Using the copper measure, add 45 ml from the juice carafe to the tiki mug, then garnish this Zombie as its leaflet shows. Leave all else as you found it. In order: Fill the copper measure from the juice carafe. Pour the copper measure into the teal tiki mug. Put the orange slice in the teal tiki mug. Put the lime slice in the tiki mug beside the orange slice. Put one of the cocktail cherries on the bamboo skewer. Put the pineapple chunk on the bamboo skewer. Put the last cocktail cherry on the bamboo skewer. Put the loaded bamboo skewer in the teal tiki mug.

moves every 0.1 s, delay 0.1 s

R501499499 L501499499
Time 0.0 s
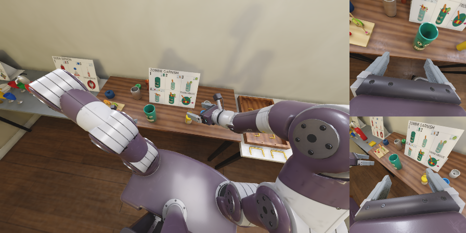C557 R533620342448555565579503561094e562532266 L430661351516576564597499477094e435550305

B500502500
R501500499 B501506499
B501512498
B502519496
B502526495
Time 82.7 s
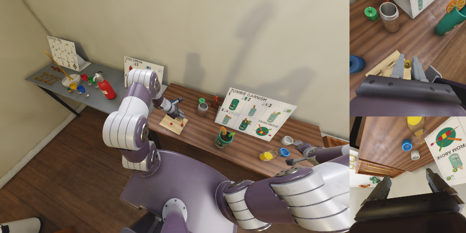C558 R674648293559574530454500589093e605547262 L520669364561578511518500402022e479563326

L504500500501500500500
L504500500
L504500500
L502502499
L500504499
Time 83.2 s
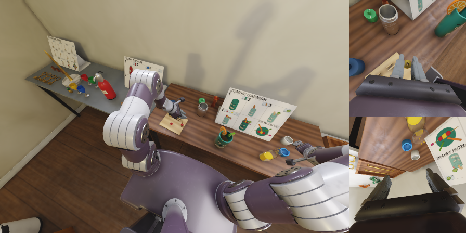C557 R674648293559574531454500589093e605547262 L523669364561578512518500402022e481563326

L499505499
L499505500
L499505500
L499504499
L499502499
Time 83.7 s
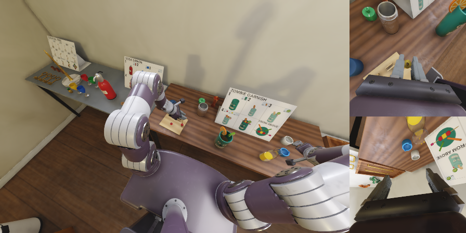C558 R674648293559574531454500589093e605547262 L523672364561578512518500402022e481565327

hold
hold
L499508499
L499517499
L499525499
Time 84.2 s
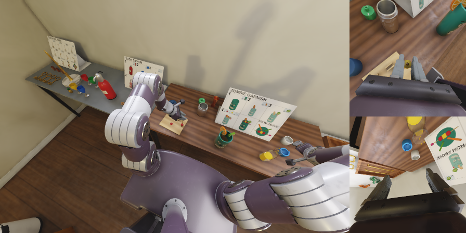C557 R674648293559574531454500589093e605547262 L523675364561578511518500402022e481567328

L499529500
L498530499
L498528498
L498522499
L499516499500500500512
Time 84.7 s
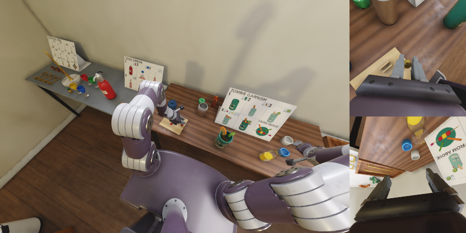C558 R674648293559574531454500589093e605547262 L523690364562578511518500402022e482580333

L499508500
hold
hold
L499499499
hold
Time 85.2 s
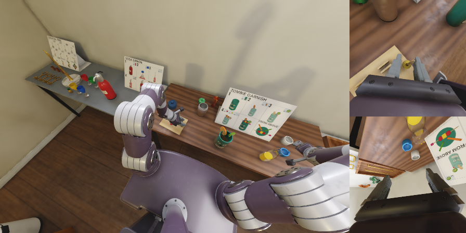C558 R674648293559574531454500589093e605547262 L523694364562578511518500402034e482584334

hold
L487493498500500500503
L474489498
L462493504500498500500
L456501511500496501500
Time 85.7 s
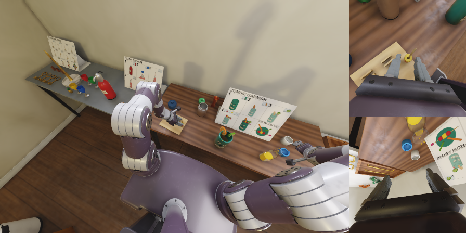C558 R674648293559575531454500589093e605547262 L516691364561578511518500402037e479582333

L458505514500496501500
L467506512500497501500
L482504507500498501500
hold
L498499499
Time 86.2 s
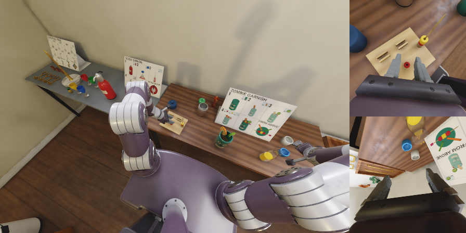C558 R674648293559574530454500589093e605547262 L501693369560579515524500403037e468583336

L499499499
L499501499
L500506498
L500512498
L501517497
